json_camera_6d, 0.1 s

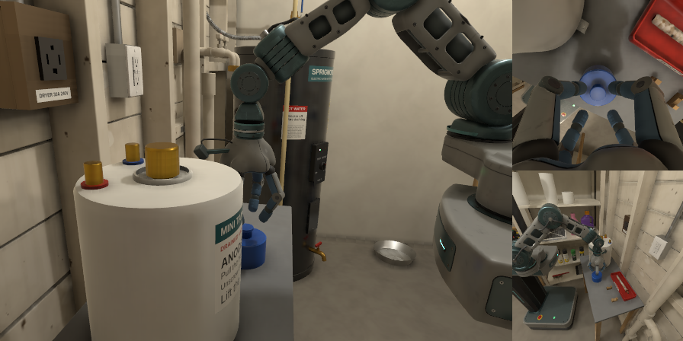R -20 85 710, -4 96 29, 35 -26 90, 56, tips 0 -37 157, 37 0 158, 0 38 158, -37 0 157. Camera 399, 4 -96 -29
{"arm": {"position": [-0.020, 0.085, 0.710], "rotation": [-0.938, -0.134, 0.321, 0.346, -0.261, 0.901], "gripper": 0.056, "thumb": [0.000, -0.037, 0.157], "index": [0.037, 0.000, 0.158], "middle": [0.000, 0.038, 0.158], "ring": [-0.037, 0.000, 0.157]}}

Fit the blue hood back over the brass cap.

{"arm": {"position": [-0.023, 0.108, 0.716], "rotation": [-0.938, -0.132, 0.322, 0.346, -0.261, 0.901], "gripper": 0.056, "thumb": [0.000, -0.037, 0.157], "index": [0.037, 0.000, 0.158], "middle": [0.000, 0.038, 0.158], "ring": [-0.037, 0.000, 0.157]}}
